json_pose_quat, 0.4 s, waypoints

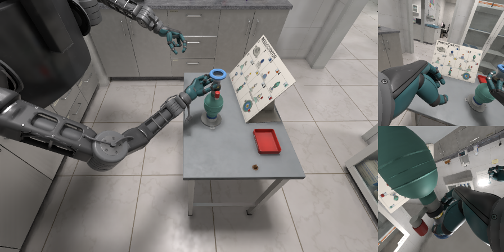R 573 213 247, 84 8 54, -5 100 -7, 49, tips 15 14 125, 24 78 126, 7 79 125, -10 41 62. L 363 422 250, 46 -52 -72, -76 -65 0, 28, tips 15 -25 124, 24 -68 125, 6 -69 125, -10 -40 66. Base. Camera 587 -448 748, -12 61 -78, 98 20 0
{"right": {"position": [0.573, 0.213, 0.247], "rotation": [0.877, -0.044, 0.479, 0.006], "gripper": 0.049, "thumb": [0.015, 0.014, 0.125], "index": [0.024, 0.078, 0.126], "middle": [0.007, 0.079, 0.125], "ring": [-0.010, 0.041, 0.062]}, "left": {"position": [0.363, 0.422, 0.250], "rotation": [0.154, 0.843, -0.386, 0.342], "gripper": 0.028, "thumb": [0.015, -0.025, 0.124], "index": [0.024, -0.068, 0.125], "middle": [0.006, -0.069, 0.125], "ring": [-0.010, -0.040, 0.066]}, "base": [0.000, 0.000, 0.000]}

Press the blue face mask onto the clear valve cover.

{"right": {"position": [0.563, 0.212, 0.247], "index": [0.024, 0.079, 0.126], "middle": [0.006, 0.078, 0.125], "ring": [-0.010, 0.041, 0.065]}, "left": {"position": [0.363, 0.422, 0.251], "thumb": [0.015, -0.026, 0.124], "index": [0.024, -0.067, 0.125], "ring": [-0.010, -0.041, 0.065]}}
